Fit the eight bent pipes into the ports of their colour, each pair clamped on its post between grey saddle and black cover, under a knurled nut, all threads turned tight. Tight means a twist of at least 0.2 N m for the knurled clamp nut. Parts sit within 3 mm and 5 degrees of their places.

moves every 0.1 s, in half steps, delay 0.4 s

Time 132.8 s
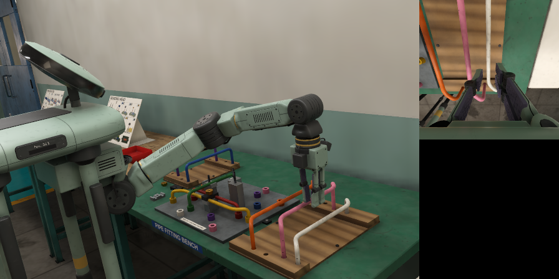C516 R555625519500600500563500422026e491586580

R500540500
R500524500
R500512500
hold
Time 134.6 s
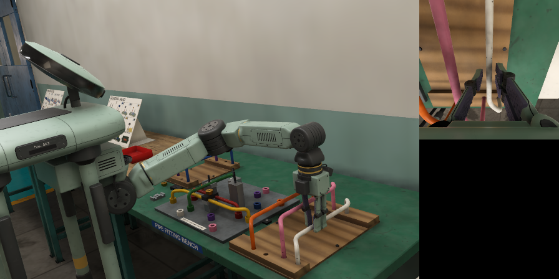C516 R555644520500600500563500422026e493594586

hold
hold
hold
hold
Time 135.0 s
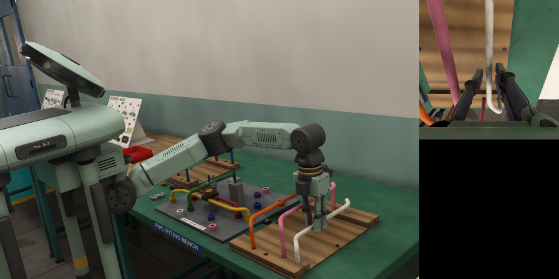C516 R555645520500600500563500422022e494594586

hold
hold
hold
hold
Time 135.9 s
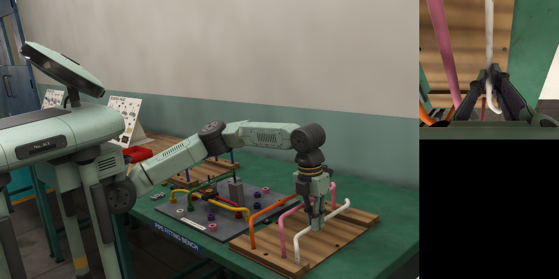C516 R555645520500600500563500422011e494594586

R496402504
R491394509
R485402517
R478426530
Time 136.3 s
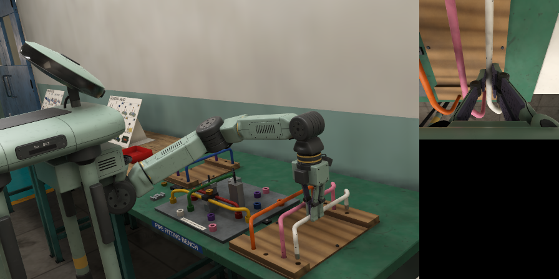C516 R555633520500600500563500422011e492589583

R469456542
R454484558
R441498573
R432506583e466506607
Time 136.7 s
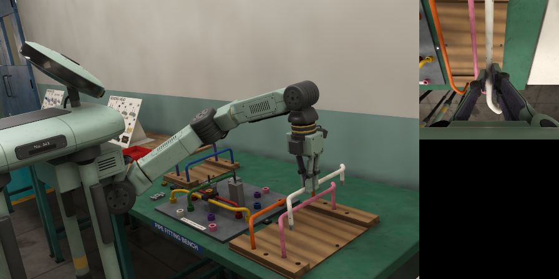C516 R553615522500600500563500422011e489582580

R428510588e464522611
R430510587e457520601
R430510587e445512596
R429508590e437510591
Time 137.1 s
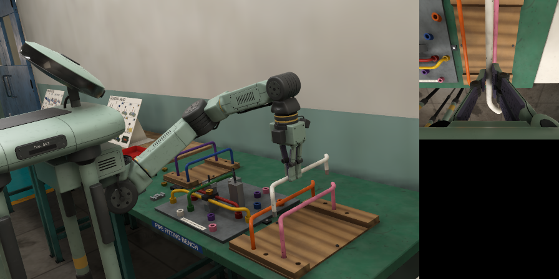C516 R542611535501600500563499422011e483577594

R428508588
R429510590
R428508588
R428508588e413510571
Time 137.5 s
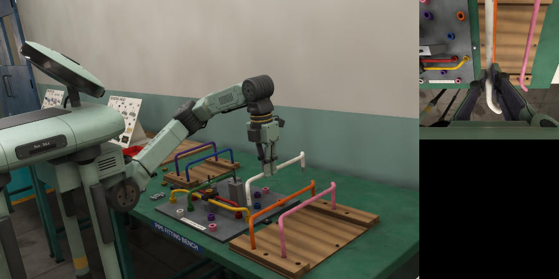C516 R526614554501600500563499422011e470581620

R429510590
R430510587
R428510588
R428508588e401526548
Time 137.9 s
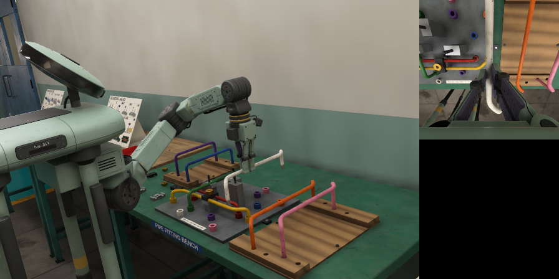C516 R512615570501600500563499422011e458583633

R428508588e384508535
R428512588e376502525
R430516587e373502516
R430524587e376510509
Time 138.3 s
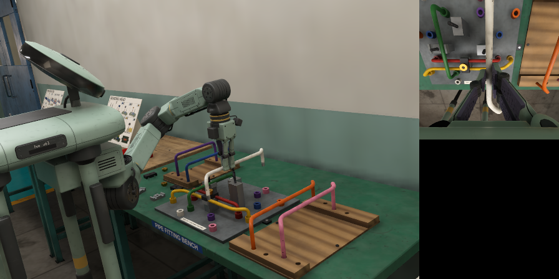C516 R497617588501600500563499422011e438587645

R434530581e384512501
R443538568e397514496
R456548555e421522496
R474554534e445514494
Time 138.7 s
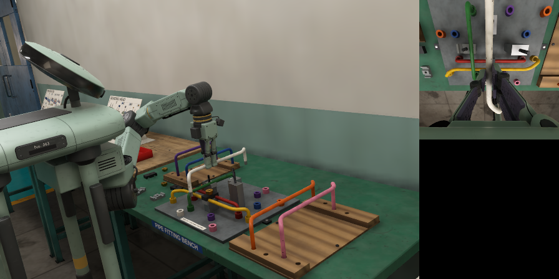C516 R482620606501600500563499422011e413590651

R489552513e465496491
R496540502e481494493
R500524500e490500499
R500510500
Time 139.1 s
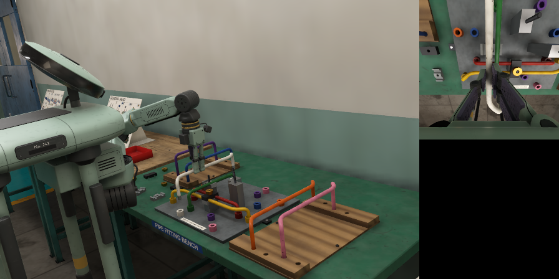C516 R472629619500600500563499422011e392593650

hold
hold
hold
R500500502
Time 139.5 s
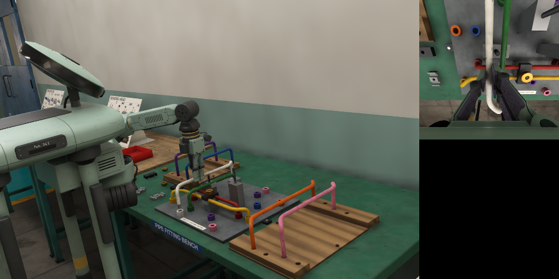C516 R471637620500600500563500422011e387594649

R500502502
R500506502
R500510500
R500510500
R500510500
R500510500
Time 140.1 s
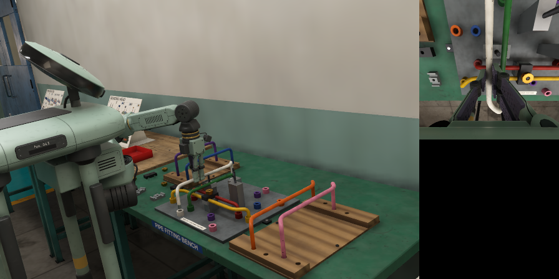C516 R471637620500600500563500422011e387594649

R500512500
R500512500
R500510500
R500510500
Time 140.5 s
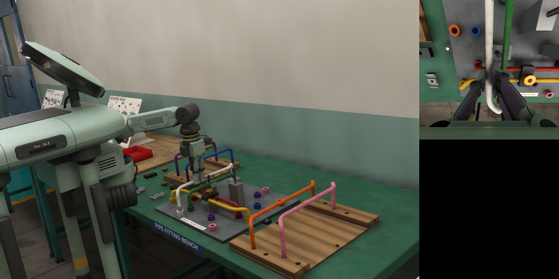C516 R471640620500600500563500422011e387595650

R500510500
R500510500
R500508500
hold
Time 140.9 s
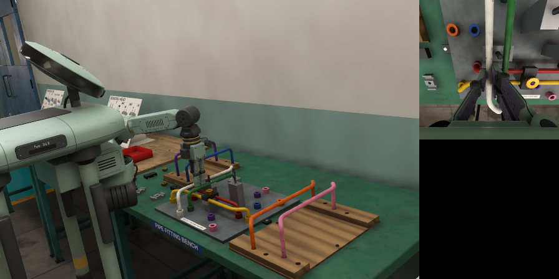C516 R471642620500600500563500422011e387596650

R500500500
hold
hold
hold
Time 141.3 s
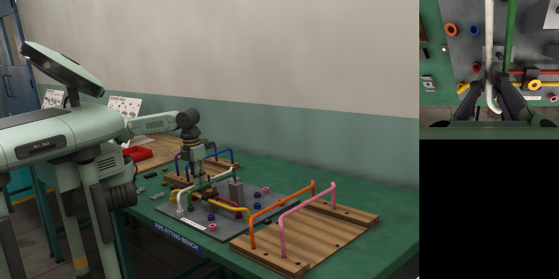C516 R471643620500600500563500422011e387597650

hold
hold
R500500502500500500510
R500500502500500500508
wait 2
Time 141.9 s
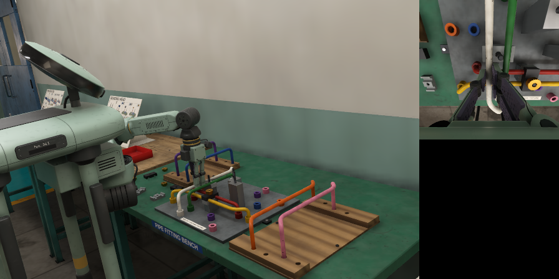C516 R471643620500600500563500422011e387597650

hold
hold
R500488500
R500472500
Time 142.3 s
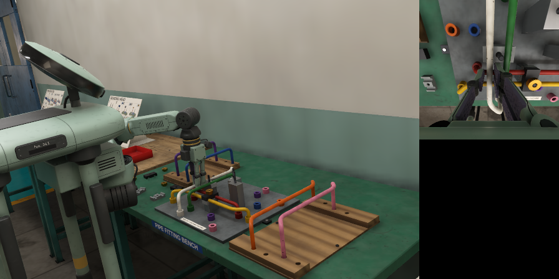C516 R471643620500600500563500422019e386597650

R498450502
R494438506500500500540
R484444527500500500540
R470458552500498500540
R456484576500496502540e441506482
R449504590500494502534e428502473
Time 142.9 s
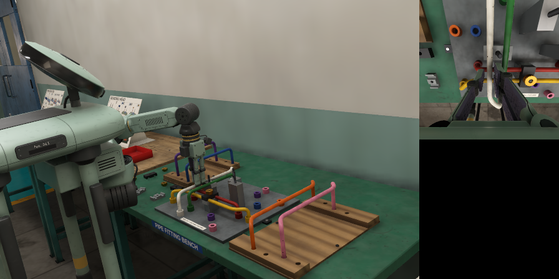C516 R471638620500600500563500422019e387594649

R445520596e428510473
R443528599e431504469
R443538595e440512472
R447546590
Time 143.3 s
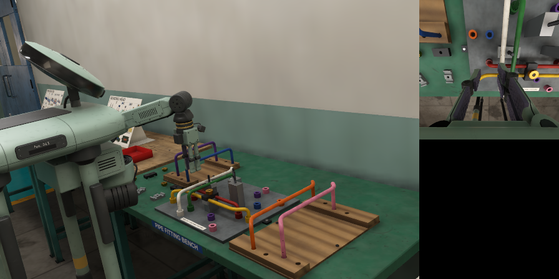C516 R465629630500600500564500423039e379593647

R454556580
R461564569e467510482
R475566544e475500484
R488558521
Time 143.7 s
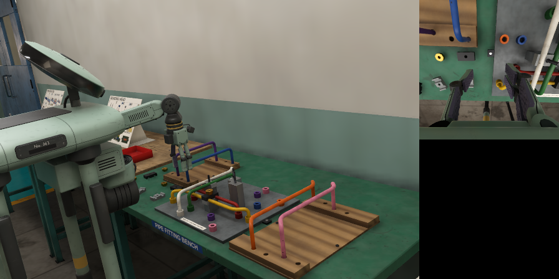C516 R453635649500600500565500424064e366595640

R498546506
R500530502
R500514500
hold
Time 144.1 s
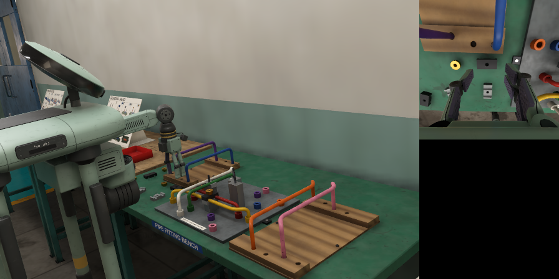C516 R445647663500600500565500424064e359599638

hold
hold
R502506500
R502516498
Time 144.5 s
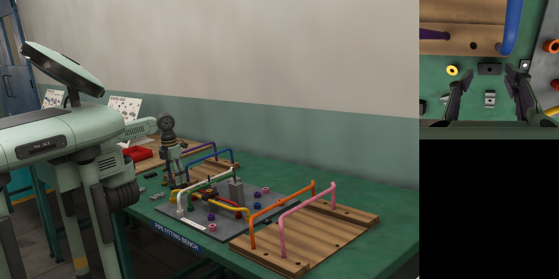C516 R444654664500600500565500424064e358602638

R500526498
R500532498
R500526500
R500516500
R500506500
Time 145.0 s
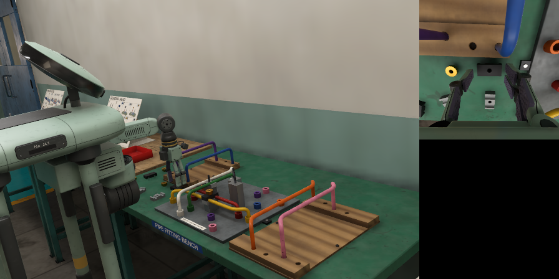C516 R444656664500600500565500424064e358603638

R500502500
hold
R500500500500500500460
R500500500500500500460
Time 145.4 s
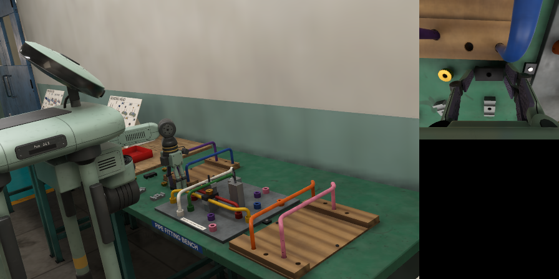C516 R444660663500600500565500424064e358605638

R500500500500500500460
R500500500500500500460
R500500500500500500490
R500500500500500500490
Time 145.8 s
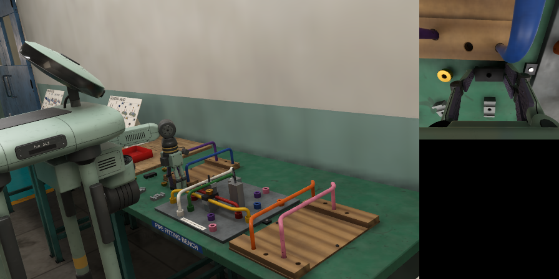C516 R444661663500600500565500424057e358605638

R500500500500500500490
hold
hold
hold
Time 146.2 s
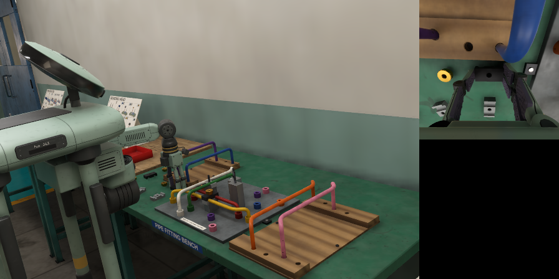C516 R444661663500600500565500424055e358605638

hold
R500488500
R500474500
R500448500
R502430498
R511418487
R524420474
R541426457
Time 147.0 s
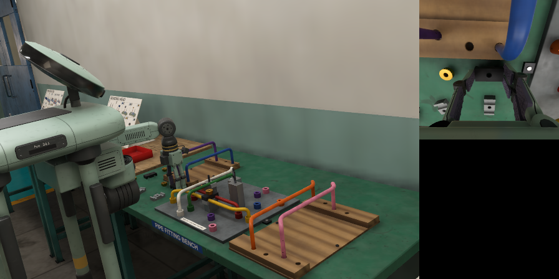C516 R444658663500600500565500424055e358604638

R552434440500502500500
R561444431498504500500
R565450427498504500500
R569456425e566478523
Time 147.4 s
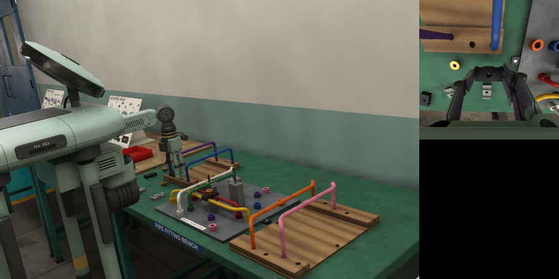C516 R447643661500600500565500424055e360596637

R568462423500502498500e572492529
R568468421e576486522
R568476423e575472510
R563492429e578494518
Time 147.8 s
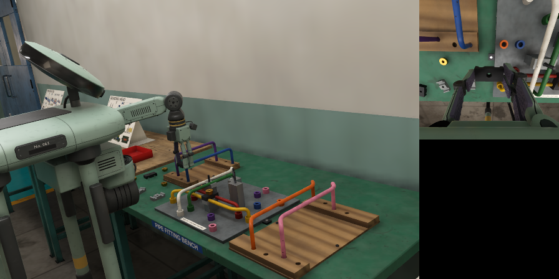C516 R461629646499600500564501423055e374585641

R552510442e568512523
R533532463
R517542481
R505538492
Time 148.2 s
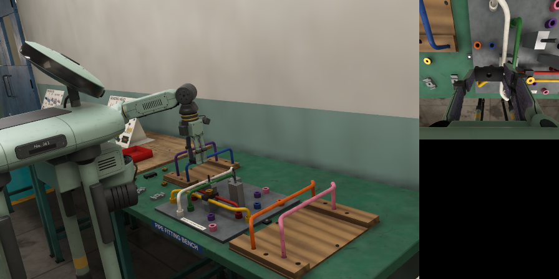C516 R473623632500600501563501422055e386582644

R502524498
R500512502
hold
hold
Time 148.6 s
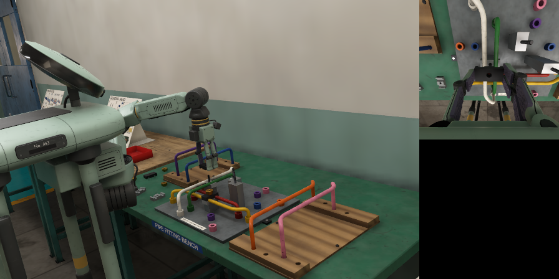C516 R481628623500600500563500422055e395584647

hold
R500502500
R500506500
R500510500
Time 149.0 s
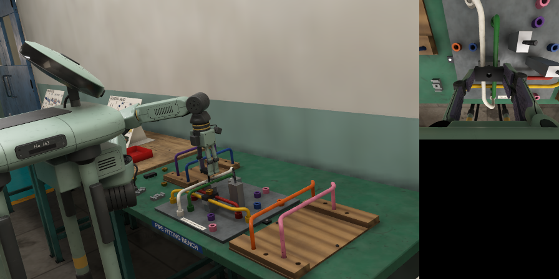C516 R481632623500600500563500422055e395586648

R500512500
R500512500
R500512500
R500512500
R500512500
